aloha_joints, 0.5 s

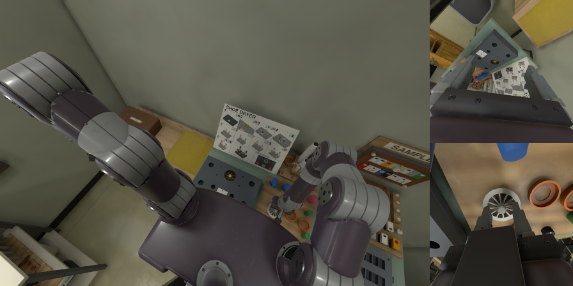R joints -4 61 43 94 0 -18 0, 298 -171 44, 0 0 -100, 6 -100 0, 41. L joints 85 18 22 114 22 50 -158, 144 436 353, 25 -37 -90, 82 57 -1, 94. Torso joints 886. Base. Camera 2 33 967, 47 24 -85, 45 -89 0
[1.486, 0.313, 0.382, 1.982, 0.377, 0.868, -2.749, 1.00, -0.071, 1.063, 0.743, 1.640, 0.004, -0.310, 0.008, 0.43, 0.886, 0.000, 0.000, 0.000]

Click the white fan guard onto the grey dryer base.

[1.485, 0.314, 0.382, 1.982, 0.377, 0.867, -2.749, 1.00, -0.073, 1.102, 0.741, 1.605, 0.007, -0.312, 0.006, 0.01, 0.886, 0.000, 0.000, 0.000]
